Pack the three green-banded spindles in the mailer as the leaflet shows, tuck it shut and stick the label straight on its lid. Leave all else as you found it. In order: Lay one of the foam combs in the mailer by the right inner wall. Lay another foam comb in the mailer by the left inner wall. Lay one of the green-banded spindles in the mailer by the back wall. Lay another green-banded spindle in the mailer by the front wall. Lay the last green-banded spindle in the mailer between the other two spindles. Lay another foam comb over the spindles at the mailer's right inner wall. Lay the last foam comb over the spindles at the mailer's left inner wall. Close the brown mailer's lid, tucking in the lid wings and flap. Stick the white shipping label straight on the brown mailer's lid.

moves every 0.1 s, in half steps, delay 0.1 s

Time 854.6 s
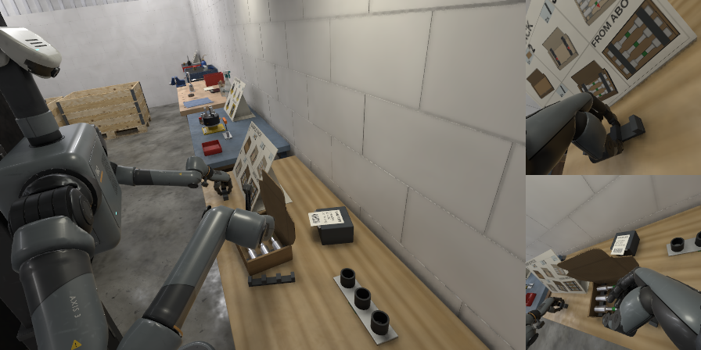C528 R476623414444538574578554532019t517529624i525564625m506564624r487541567e432601294 L434675541493598520412503453008t515472623i525438625m506456570r487460561e330612496

Rt499496501i500506502m500497498 Lt504486496m500500497r500499497
Rt499483502i502519503m500486486
Rt500470501i503532501m500480469
Rt500466498i503532498m500486461 Lt504487497m500500497r500499498
Rt500474496i502522496m500494467
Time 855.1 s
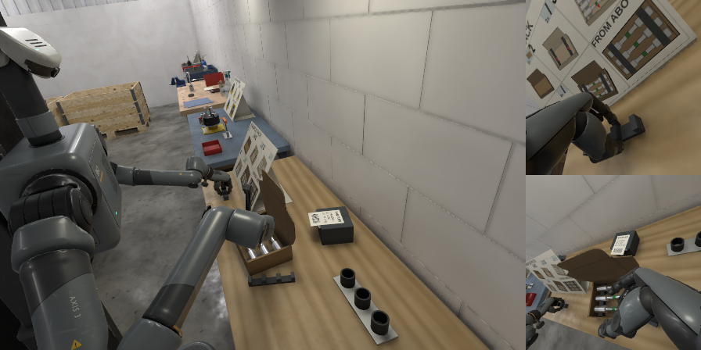C528 R476623414444538574578554532044t516507626i527590628m506546601r487541567e432601294 L434675541493598520412503453008t516472623i525438625m506456566r487459558e330612496

Rt500485496
Rm500499492
hold
hold
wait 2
R509510525t500511502i499496501 L501470494
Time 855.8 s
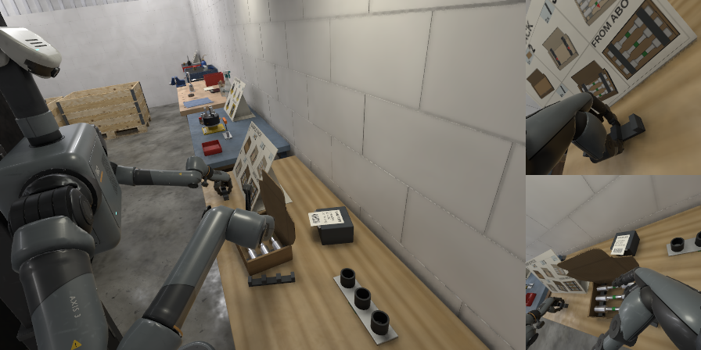C528 R476623414444538574578554532071t516487622i529605624m506543575r487541567e432601294 L434675541493598520412503453009t516472623i525438625m506456563r487458556e330612496

R516518549t500517502i499490501 L504442485494500499500
R511522560502500499500t500517502i499489501 L515440461478496496500
R500524558t500512500i499488500 L525450437464492493500
R490520546t500512500i499489500 L529456425457492493500
R485512527500500500500t500513500i499489500 L529458421454492492500
